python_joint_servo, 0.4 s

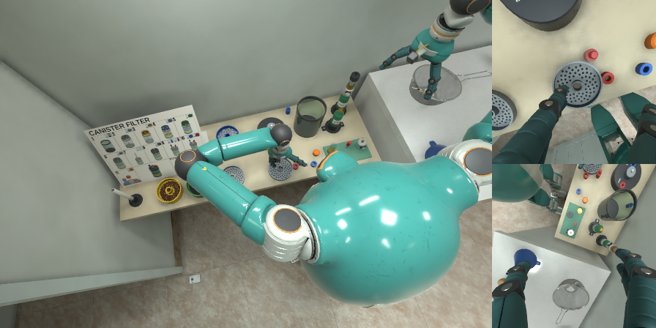R joints 108 87 -58 120 126 -107 48, 306 -256 417, 0 1 -100, 96 29 0, 126, tips 0 -75 146, 12 74 147, -12 74 147. L joints 76 53 -79 128 -105 81 -29, 315 115 79, -1 -2 -100, -50 -87 2, 102, tips 0 102 128, 12 -17 157, -12 -18 156. Torso joints 483. Base. Camera -12 295 988, 38 -5 -93, -32 -94 -8
right.servo_j([1.879, 1.527, -1.004, 2.097, 2.200, -1.876, 0.843])
right.gripper.move(0.126)
right.move_thumb(0.000, -0.075, 0.146)
right.move_index(0.012, 0.074, 0.147)
right.move_middle(-0.012, 0.074, 0.147)
left.servo_j([1.327, 0.925, -1.375, 2.225, -1.829, 1.411, -0.502])
left.gripper.move(0.102)
left.move_thumb(0.000, 0.102, 0.128)
left.move_index(0.012, -0.017, 0.157)
left.move_middle(-0.012, -0.018, 0.156)
torso.move(0.483)
base.move(0.000, 0.000, 0.000)

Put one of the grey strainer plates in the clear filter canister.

left.gripper.move(0.000)
left.move_thumb(0.000, -0.004, 0.152)
left.move_index(0.012, -0.009, 0.155)
left.move_middle(-0.012, -0.010, 0.155)
